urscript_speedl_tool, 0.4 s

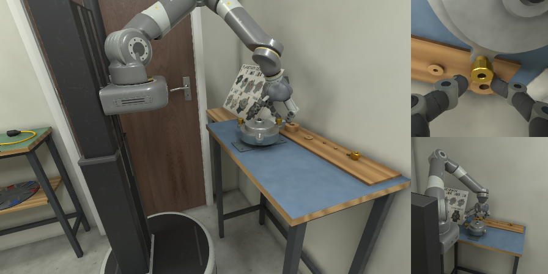R 304 285 786, 35 91 23, -53 -1 85, 28, tips 0 -27 176, 30 124 157, 0 25 178, -30 125 157. Camera 372, -3 41 91, 100 7 0

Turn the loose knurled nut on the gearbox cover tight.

speedl(in_tool([0.087, 0.046, -0.040, 0.00, 0.00, 0.00]), a=5)
rq_move(207)
set_thumb([0.000, 0.000, 0.000])
set_index([0.000, 0.000, 0.000])
set_middle([0.000, 0.003, 0.001])
set_ring([0.000, 0.000, 0.000])
